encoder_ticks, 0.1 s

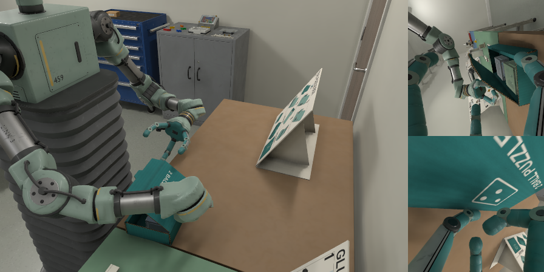R joints 52 22 -52 62 126 -111 -23, 511 -86 57, -32 57 -76, 14 82 56, 10, tips 0 0 147, 17 9 108, -17 10 109. L joints 10 32 -23 105 132 -80 -36, 370 53 133, -4 -99 -15, -28 16 -95, 127, tips 0 72 147, 61 -36 147, -62 -36 147. Torso joints 490. Base. Camera 787 -655 688, -31 79 -53, 93 36 1
2641,2298,1458,2756,3485,789,1782,10,0,0,147,17,9,108,-17,10,109,2159,2408,1790,3241,3552,1141,1637,127,0,72,147,61,-36,147,-62,-36,147,490,0,0,2048

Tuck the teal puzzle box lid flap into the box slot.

2639,2297,1458,2756,3483,790,1781,14,0,-5,149,17,9,109,-17,10,109,2160,2405,1789,3239,3555,1141,1637,120,0,69,147,59,-34,147,-59,-34,147,490,0,0,2048
